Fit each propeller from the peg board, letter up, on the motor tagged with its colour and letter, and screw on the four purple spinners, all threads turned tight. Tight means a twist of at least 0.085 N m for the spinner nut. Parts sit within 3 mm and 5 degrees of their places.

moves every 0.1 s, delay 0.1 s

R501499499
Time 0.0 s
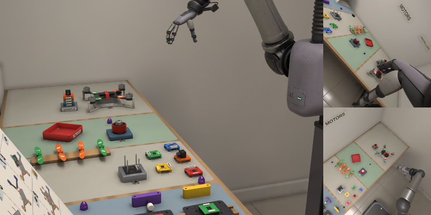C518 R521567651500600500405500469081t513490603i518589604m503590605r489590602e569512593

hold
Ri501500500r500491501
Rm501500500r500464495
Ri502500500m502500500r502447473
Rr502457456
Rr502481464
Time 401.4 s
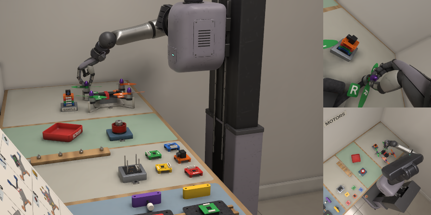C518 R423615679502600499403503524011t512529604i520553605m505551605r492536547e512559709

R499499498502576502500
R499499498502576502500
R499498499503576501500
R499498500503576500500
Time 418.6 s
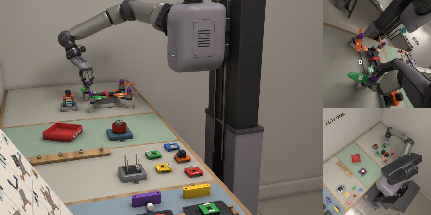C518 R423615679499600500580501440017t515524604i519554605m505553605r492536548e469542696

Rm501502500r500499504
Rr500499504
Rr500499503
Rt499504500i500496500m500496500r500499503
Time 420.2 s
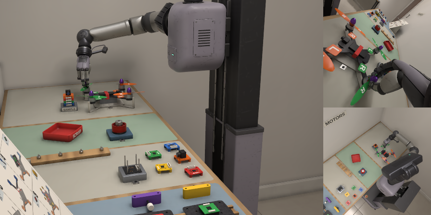C518 R423616679500600501488501401011t512527604i520551605m505552604r492534550e495558707

R501498499499577501500r500501498e554513500
R500498499499573501500m499496499e541511498
R500498499499570502500t503509498i499496499
R500499499500568502500e514514495
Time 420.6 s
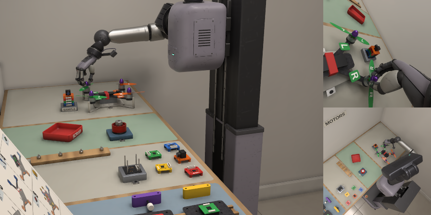C518 R423616679501600501418502443011t512529604i520552605m505553604r492535548e513564708

R500499498500570502500t502508498i499495498r500501499
R499499498500574502500
R499499499500579502500
R499499499500581502500e440491499
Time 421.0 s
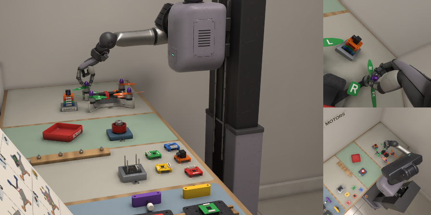C518 R423616678502600500401502514011t512529604i520552605m504553605r492535547e515568706

R499499499501577502500
R499499500502566501500
R500498501503555500500t503507498i499495499m500493497
R502498503503548499500t503506498e436424487
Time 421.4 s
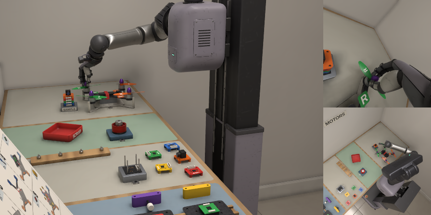C518 R423616678500600498443502582010t512530604i520551604m504554605r492536547e496564706

R503497505502551499500t502505498
R503497504501562499500m500491497
R502498501501559499500t498507498m500494498
R501498498501542499500t497509497i499497499m501497499
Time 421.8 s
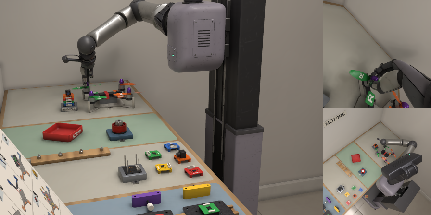C518 R423616679499600499494501600010t516528604i520550604m504551604r492536547e476540701

Rt497510497i500498499
R502498498t498508498i500499500
Rt499509497
Ri499497499m499495498
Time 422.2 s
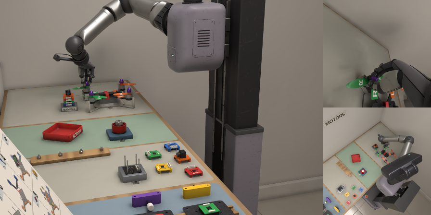C518 R422616679500600500530500595011t514528604i520550604m506552605r492536547e468534694

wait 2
Rt499504499i500498500m500497499
R502498500500499500500t500500501i500500501m501500500
R502498499501494500500t500498500i500502500m501502500
R502499499501486500500t500498500i500503500m500503500e509505508
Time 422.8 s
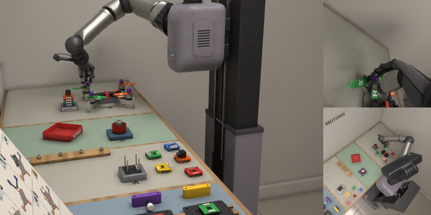C518 R422615678499600500531500595012t514527604i520551605m505553605r492536547e468534694

R502499500500468500500m500502500
R501499501500452500500m500501500
R501499499500445500500m500499500e557565536
R501500496500445500500t500501499e565585528
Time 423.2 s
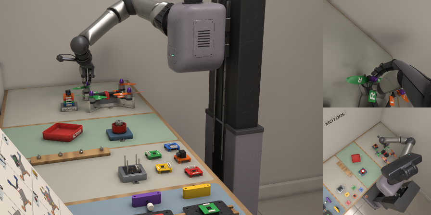C518 R423615679500600500504500600018t514524605i520554605m505555605r492536547e474538699

R501500496500447500500
R500499499501443501500t499500500r500499502
R501498501502438501500
R501497503502433502500
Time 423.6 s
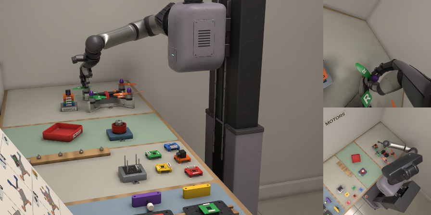C518 R423616678501600498446502584017t514525604i520554605m505556605r492535548e494562706

R501497503502431502500
R501498503502430502500e546501500
R501498502501430502500
R500498501501431502500
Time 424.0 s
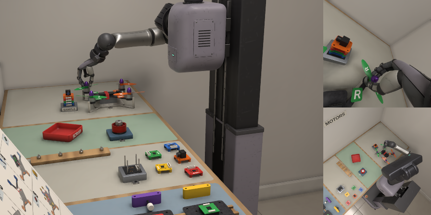C518 R423616678502600499404502527017t513525604i520554605m505555605r492535549e513568706

R499498501500433502500e496477506
R498497500500434502500
R498497499499435502500m500498499
R498497498499449502500
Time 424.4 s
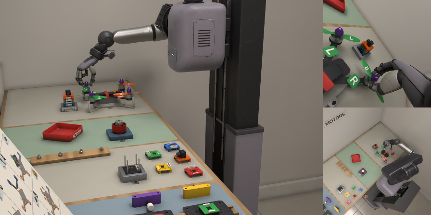C518 R424616679502600501411502455018t513525604i520555605m505555605r492535549e514563708

R499497498498468502500i499500499
hold
Rm500501500r500500501
Rt500499500i500501501m500501501r500500502
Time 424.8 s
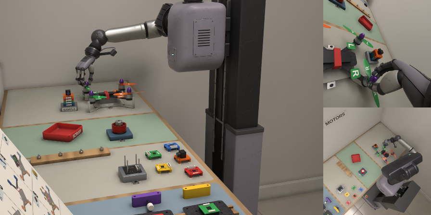C518 R423615679500600500438500422017t513525604i520554605m505554604r492535549e508561708

hold
Rt499502500m500499500r500499506
Rt499501500m500499500r500499505
R499500498501500500500t500505499i500497499m500498499r500500503
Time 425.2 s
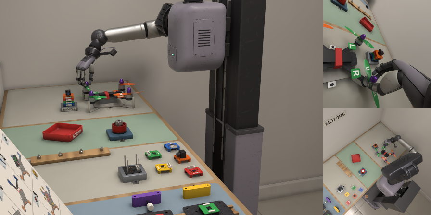C518 R423615679500600500439500421018t513524604i520555606m505555605r492534552e508561708

R499500498501503500500t500501500i500497500m500499500r500500501
R499500498501508500500t500503499i500497499
R500499499500523500500t501507498i500497499m500497499r500500498
R500500499500540500500t501511497i499496499m500496499e522501500
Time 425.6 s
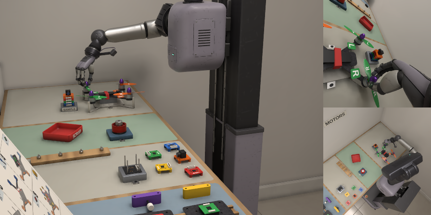C518 R423615679500600500437500422015t513526604i520553605m505553605r492534555e508561708

R501499499500554500500r500500497e525504499
R500499498500560501500i499495499e520507498
R500499498500563501500m500496498r500500498
R499499498500566502500m500495498r500500498e499514497
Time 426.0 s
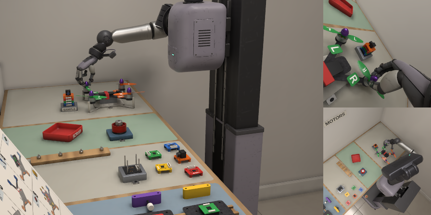C518 R423615679501600501408502461011t512529604i520552605m505553605r492534552e514561708

R499499499500570502500r500500498
R499499499500572502500
R499499499500573502500t503508498r500500498
R499499499501573502500
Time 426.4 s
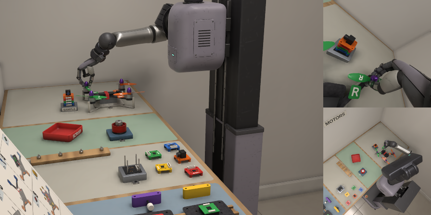C518 R423616678502600500405502531011t511529604i520552605m505553605r492534550e511565708

R499499499501573501500
R500499500502573500500t504507498r500501499
R500499502502573500500
R501498502503574499500
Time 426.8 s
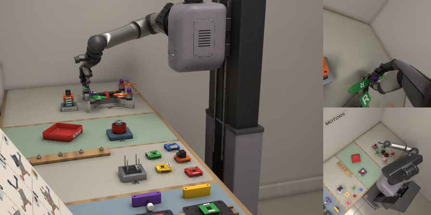C518 R423616678500600498454502589011t511529604i520552605m505554605r492534549e490555706

R501498501503566499500m499494498r499501499
R501498500502546499500
hold
Rt501507498i499497499m500498499r500501499
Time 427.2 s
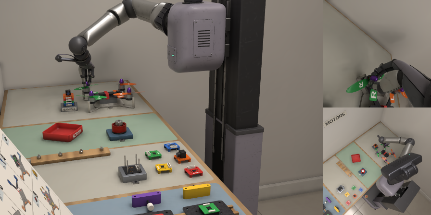C518 R423616678500600500523500597011t514528604i520551605m505552604r491535547e470539697

Rt500506499m500499500
R501499499i500497499
Rt500507498m500498499
Rt500508498i500495499m500496499
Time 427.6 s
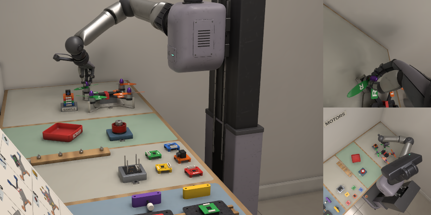C518 R423616678500600500531500595011t514528604i520552605m505552605r491536547e469538696

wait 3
Rt500505498i499497499m500498499
R501499499500499500500t500501500i500499500m500499500
R501499499500494500500t500499500i500501500m500501500
R501499499500486500500t500498500i500503500m500503500
R501499500500468500500t500497500i500504500m500504500
R501499500500450500500i500503500m500503500
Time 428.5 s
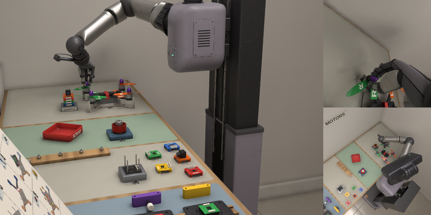C518 R423615678500600500526500597014t513526605i520553605m505553605r491536547e470538696

R501500499500437500500m500501500e562557533
R501500496499431501500e577576528
R501500496500429501500
R501498499502428502500r500499504
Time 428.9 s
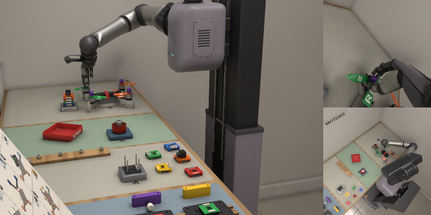C518 R423616678501600498467502594019t513523605i520556605m505555605r491536547e485552705

R501497503503428502500
R501497503503428502500r500499503
R501497503502429502500
R500498502501430502500
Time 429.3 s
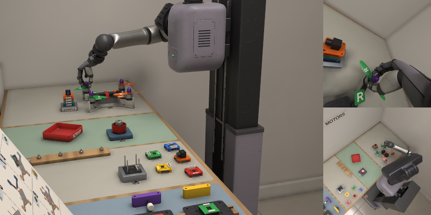C518 R423616678502600499410502544020t513523605i520556605m505556605r491535550e509566707

R499498502500432502500m501499500
R498498501500434502500m501498500
R498497500500435502500
R498497499499434502500
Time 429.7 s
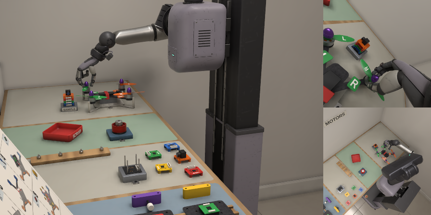C518 R424616679502600500404502471020t513523605i520556605m505555605r491535550e515562708

R498497498499443502500m500499499
R499497497498461502500
hold
Rm499501500r500499501
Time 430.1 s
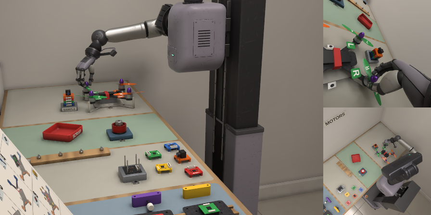C518 R423616679500600501438501421019t513523605i520556605m505554605r491535550e507560709

Rt499500500m500501501r500499503
R500499499m500501501r500499504
hold
Rr500500502
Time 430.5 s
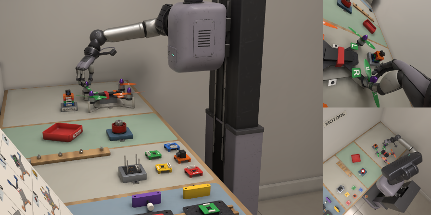C518 R423615679500600500444500417019t513523605i520556605m505555605r491534553e506560709

Rt500502500i499499500m500499500
Rt500506499i499497499m500497499
R500499499501502500500t500504500i500496500m500496500
R500499499500506500500t500503499i500498499m500498499
R500499499500518500500t501506498i500498499m500497499r500500499
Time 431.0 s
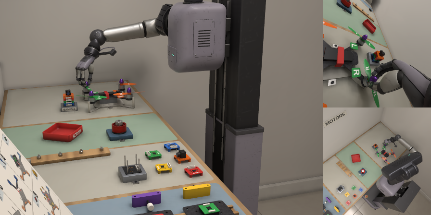C518 R423615679500600500443500418014t513526605i520553605m505553605r491534555e506560709

R500500500500536500500t501511497i499496499m500496498r500500497
R501500499501551500500t501510497e526499500
R501499498500560500500i499495499e526510497
R500499498500563501500m500495498r500500498e519518495
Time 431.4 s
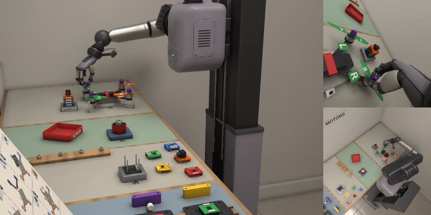C518 R423616679501600501417502444011t512529604i520553605m505552605r491534552e511559709

R499499498499566502500i499494498r500500498
R499499499500568502500r500500498
R499499499500571502500
R499499499500573502500t503508498r500501498e458503498
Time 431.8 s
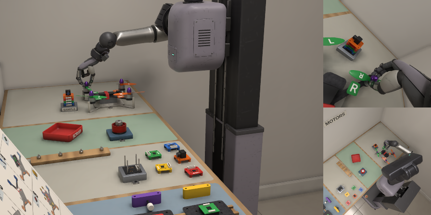C518 R423616679502600500401502511011t511529604i520552605m506553605r491534550e515564707

R499499499501575502500e443494498
R499499499501575501500
R500499501502574501500t504508498i499498500m499493498r500501498
R502499504502573500500e415420480
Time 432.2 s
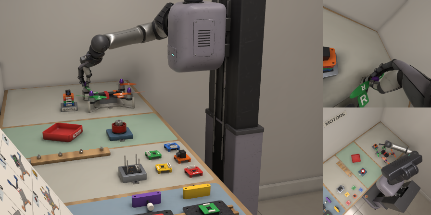C518 R422616677500600498438502578009t513530604i519549604m506555605r491535548e499564707

R503498505503574500500t501505498r500501499e420418468
R504498504503573499500
R503498501502557500500t499508498m499491497
R502498499501535500500t499511497m500494498
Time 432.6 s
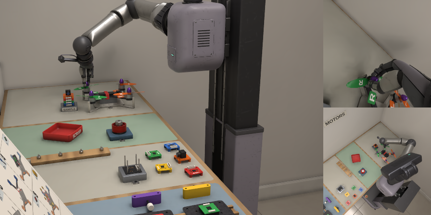C518 R422616679500600500510500600011t515527604i519550605m505551605r491536547e475541700

R502499498
hold
hold
hold
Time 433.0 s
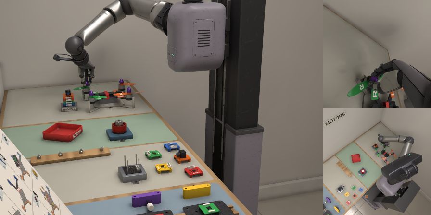C518 R422616679499600501530499595011t513527604i519550605m505552605r491536547e468536695

R502499499t501509497i500498499m499495498
Rt500504499i500499500m500498499
R502499499499494499500t500499500i500501500m500501500
R502500499499487499500t500498500i500502500m500502500
R502500499499472499500t500497500i500503500m500503500
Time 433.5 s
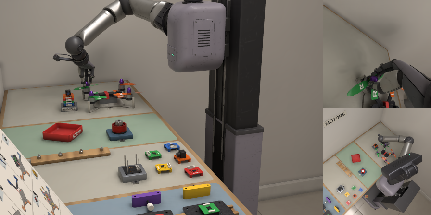C518 R422615679500600501530499595013t513526604i520551605m505553605r491536547e468536695

R502500500500459500500
R501500499500449500500
R501501497500444500500e563572530
R501501496500443500500
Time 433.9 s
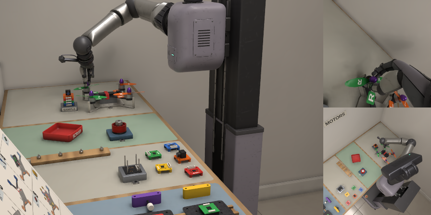C518 R423616679500600500493500600019t513523605i520554605m505556605r491536547e476541701

R501500498501446501500r500499501
R501498501502461501500r500499502
R501497502502477501500i499500500r500499502
hold
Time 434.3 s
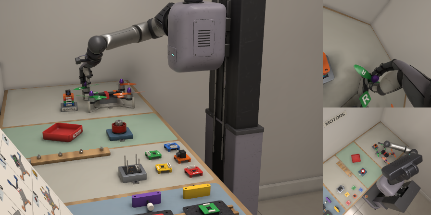C518 R423616678500600499440501580019t513523605i520554605m505556605r491535548e497564706

hold
hold
Ri501501500r500499503
Rr500499504
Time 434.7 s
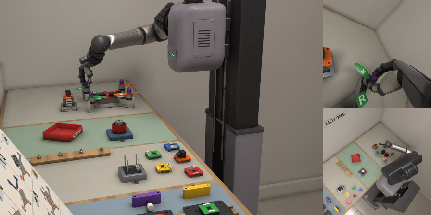C518 R423616679500600500433500574019t513523604i519554605m505556605r491535549e500566707

Rr500499505
hold
hold
Rt500505500i500496500m500495500r500500501
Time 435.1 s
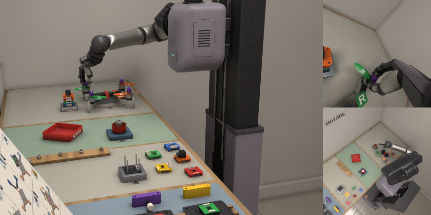C518 R423616679500600500433500574020t513523604i520555605m505556605r491534554e500566707

hold
Rt500505500i500495500m500495500
R501499498t500501500i500499500m500499500
Rt501511496i499495498m500495497r500500499
R501500498500503500500t502521491i498490496m499490495r500500498
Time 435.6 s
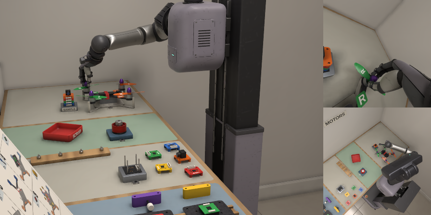C518 R423616679500600500433500574013t513526605i520553606m505552606r491534555e500566707

R500500497500516500500t503527487i498486494m499487493r500500497
R499500497500531500500t502525489
R499499498500544500500i497486495m500487494r500500498
R499498500500551500500m500485493r500500498e431420481
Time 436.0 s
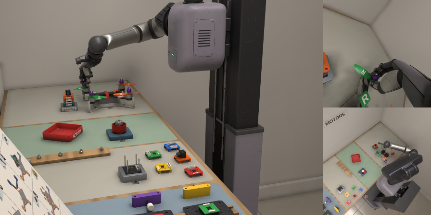C518 R423616678500600499448501585008t511531603i521550604m504553605r491534552e495563706

R500498502501555500500t506522490i497488496m500483492r500500498
R500498501502553500500
R500498499501538501500t510524489r500501498
R500498498501522501500
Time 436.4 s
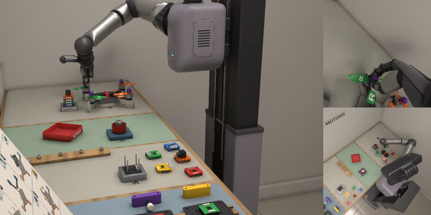C518 R423616678500600500506500600008t506530603i521549605m507552605r491534550e472537698

R500498498t513524489r500501498
hold
Rt514524489i497488495m497487494r500501499
hold
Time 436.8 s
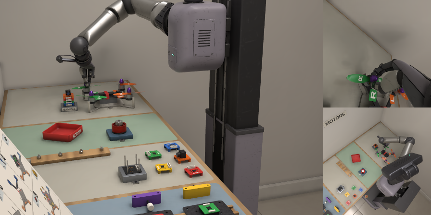C518 R423616678500600501514499599007t507530603i521550605m507551605r491535548e470536696

Rt510518493i498491496m499490495
R498499500t502505499i499496499m502499500
Rt499498500i500499500m502504501r500499500
R498499501t499497500i500501500m501505501
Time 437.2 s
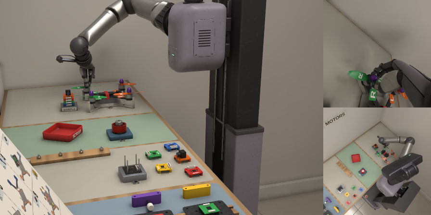C518 R423616678500600501514499599008t507530603i521552605m505549604r491536548e470535696

R498499501499498500500t500497500i500503500m501505500
R499499500499493500500t501497500i500504500m501504500
R501499500500485500500t501498500i500502500m501503500
R501499500500473500500t501498500m501501500e525523519
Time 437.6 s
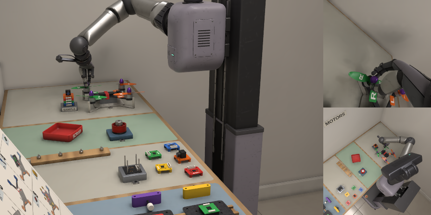C518 R422616679500600500511500599017t507525603i521555605m506555605r491535548e471536697

R501500499500461500500t500499500
R501500497499450500500e561572529
R501500497499442500500t501500500r500500502
R501499500501446501500t503499500i499500500m499500500r500499504
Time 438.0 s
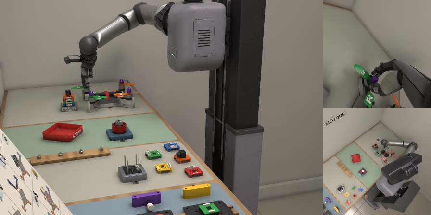C518 R423616678501600498461502592019t507524603i521555605m507556605r491535548e487554706

R501497503502462502500
Rm499499500r500500502
Rt502500501r500500502
R500499500501498500500t502500501m499500500r500500503
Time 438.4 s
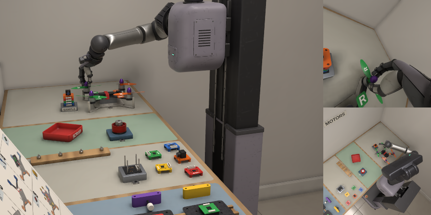C518 R423616679500600500434500575019t510523603i520555605m506556605r491534551e499564707

Ri500501500
Rt502500500r500500502
hold
Rr500500501
R500500499
hold
Rt500504500i500495500m500495500
R500499498
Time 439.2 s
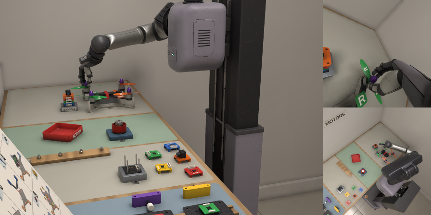C518 R423616679500600500433500575020t513523604i520556605m505556605r491534555e500565707

R501499497t500504500i500494500m500495500
R501499497t500499500i500495500m500495500
Rt501510497i499495498m500496498
Rt502521492i498490496m499491495r500500498
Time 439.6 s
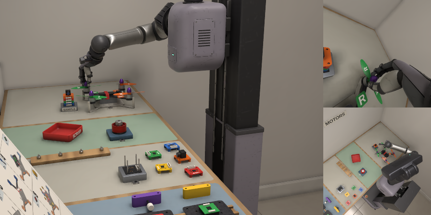C518 R423616679500600500433500575013t512525605i521551606m505551606r491534555e499564707

R501500496500509500500t504529486i497486493m499487492
R500500496499528500500t504527488r500500497
R499500497499546500500t504526488i496485494m500486493
R499499499500560500500m499484492r500500498e423422479
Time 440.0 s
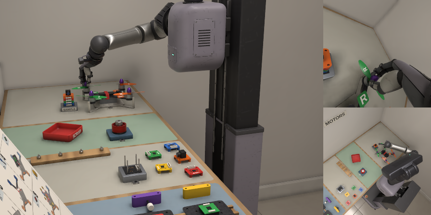C518 R423616678500600500440500580008t513530603i521550605m505551605r491534553e496562707

R499498501502567500500t505523489m499481491r500500498
R500498500502556499500
Rt508525488i498485494m504487494r500501498
R501498499500517501500
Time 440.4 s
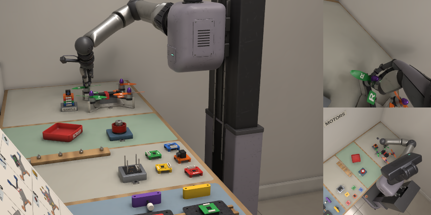C518 R422616678500600500499500600005t508530603i520550605m500547604r491534551e474540700

Rt511524488i496485493m503489494r500501498
hold
hold
Rt511524489i498481492m501490495r500501499
